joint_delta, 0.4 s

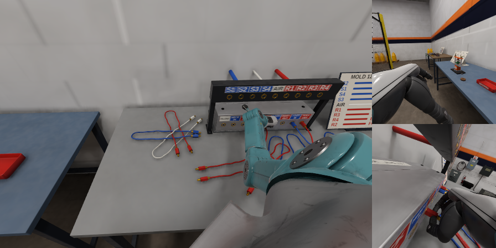R joints 21 24 52 64 -44 -61 89, 280 -779 873, 18 -40 -90, -60 -77 21, 4, tips 15 34 106, 18 60 109, 6 46 62. L joints -36 42 38 134 19 -48 86, 393 476 1065, 68 -21 -70, -52 -82 -25, 72, tips 15 12 123, 16 -106 124, 6 -44 74. Torso joints 386. Base. Head -42 42. Camera 104 -56 1449, 55 -50 -67, -67 -74 0

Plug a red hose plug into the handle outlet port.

R497497501507504509503496t504518489i504481487m500500500 L502501498498499500500500t500500500i500500500m500500500 B500500500 E500500
